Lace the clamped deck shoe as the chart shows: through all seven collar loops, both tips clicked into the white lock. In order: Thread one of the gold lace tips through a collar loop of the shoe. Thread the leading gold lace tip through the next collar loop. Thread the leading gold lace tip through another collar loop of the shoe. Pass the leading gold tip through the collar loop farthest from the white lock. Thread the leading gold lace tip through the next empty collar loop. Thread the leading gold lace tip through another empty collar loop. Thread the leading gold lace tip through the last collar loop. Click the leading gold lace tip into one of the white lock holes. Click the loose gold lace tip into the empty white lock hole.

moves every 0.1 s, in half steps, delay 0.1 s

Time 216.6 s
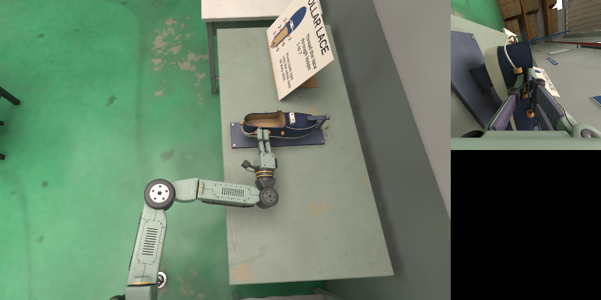C568 R537722353500500600524403500009e449704292

hold
hold
R504500499
R508500498501500502500
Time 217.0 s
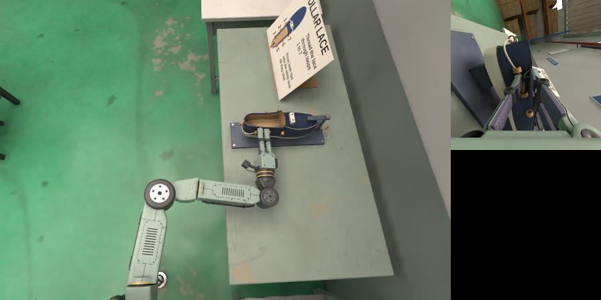C568 R537722353500500600524403500015e449704292

R512502499500500506500
R514504498499500513503
R512502499500500521500
R511502501500500529504
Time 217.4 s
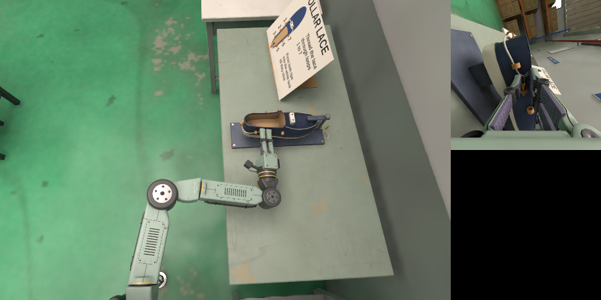C568 R540723353500500600531405500018e452703291

R511502501499500534500
R510504499499500535504
R506502498500500537500e515468496
R504504499500500537500
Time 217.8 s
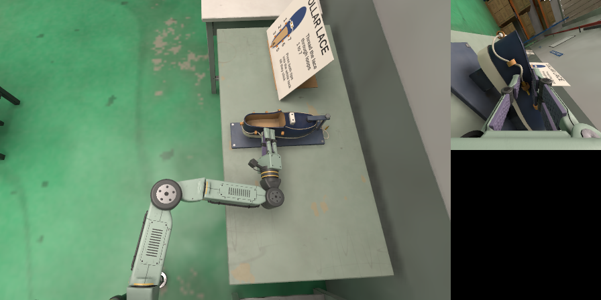C568 R542723353500500600553415500024e455698291

R504502501500500537500
R504504501500500537504
R504504501500500537500
R506504498499500535500
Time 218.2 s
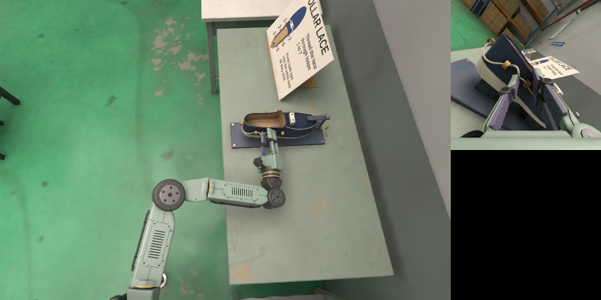C568 R543724353500500600575434500028e458693290

R506506498499500535500
R506506500500500537504
R508504500500500537500
R508504500499500534500
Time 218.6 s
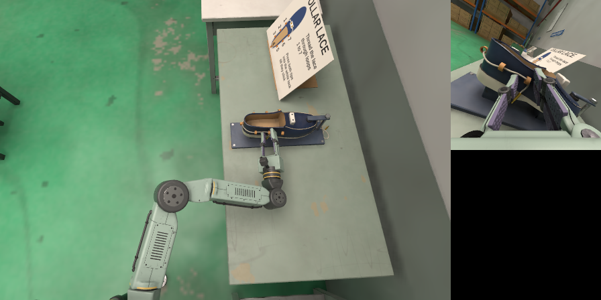C568 R544725353500500600590457500032e462690289

R504504501500500521500
hold
hold
hold
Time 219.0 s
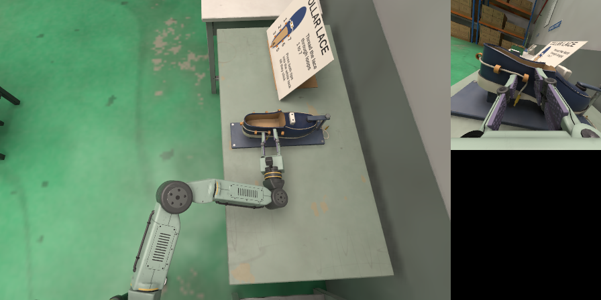C568 R545726353500500600595469500032e463689288

hold
hold
hold
hold
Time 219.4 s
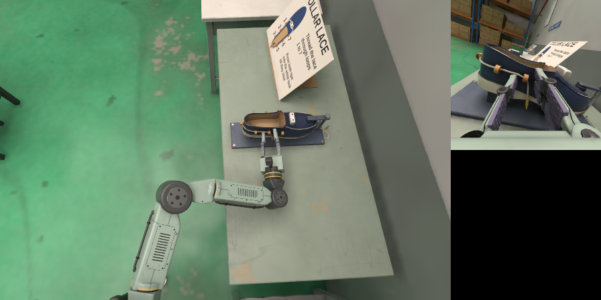C568 R545726353500500600595469500032e463689288

hold
hold
hold
hold
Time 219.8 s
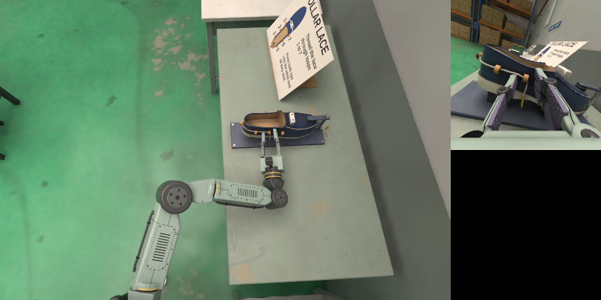C568 R545726353500500600595469500032e463689288

hold
hold
hold
hold
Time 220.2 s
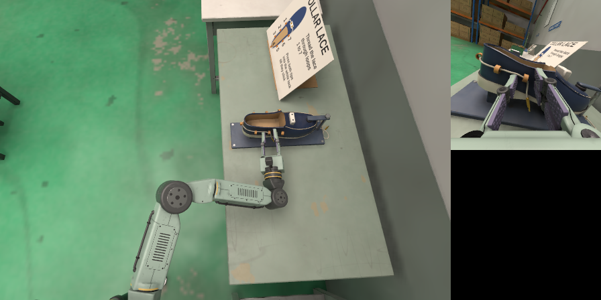C568 R545726353500500600595469500032e463689288

hold
hold
hold
hold
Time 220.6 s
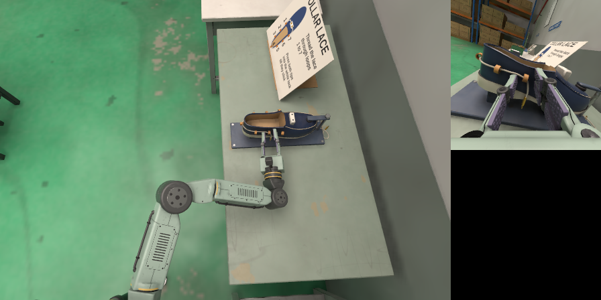C568 R545726353500500600595469500032e463689288

hold
hold
hold
hold
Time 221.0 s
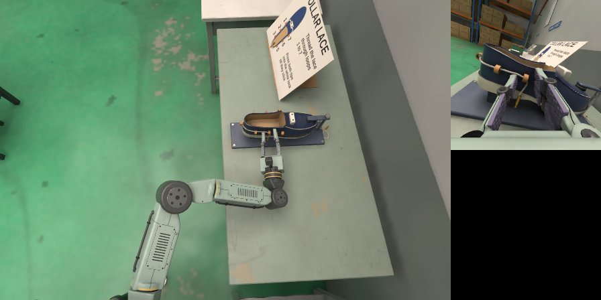C568 R545726353500500600595469500032e463689288

hold
R501506498500500515500
R503512495500500529500
R503520495501500533500
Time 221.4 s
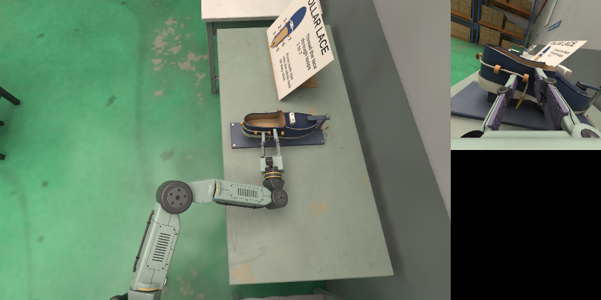C568 R545727353500500600597476500032e464688288

R502526493500500531497e517492493
R505528495497500526500
R507528496495500520490
R504532499496500514500
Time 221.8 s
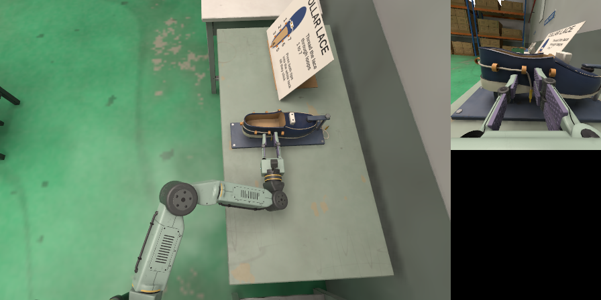C568 R546729352500499600600496500029e468687287

R501532502494500508488
hold
hold
hold
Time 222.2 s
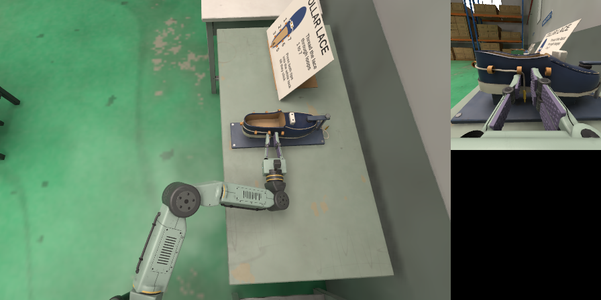C568 R548729352500497600600498500018e469688286

R492532502491498505494
hold
hold
hold
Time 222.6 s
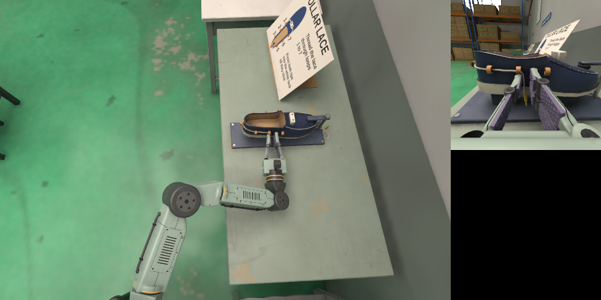C568 R548729352501497600600498499015e469688286

hold
R488532501489498505507
hold
hold
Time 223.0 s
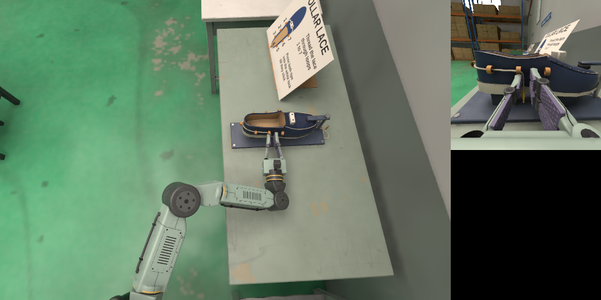C568 R548729352501497600600498498015e468687286

hold
hold
hold
hold
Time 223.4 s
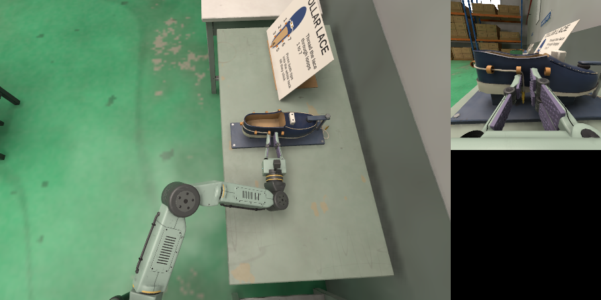C568 R548729352502497600600498498015e468687286

hold
hold
hold
hold
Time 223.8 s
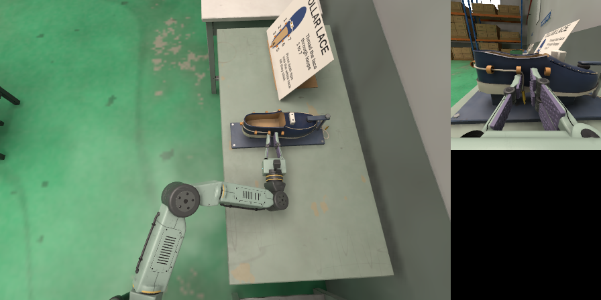C568 R548729352502497600600498498015e468687286

hold
hold
hold
hold
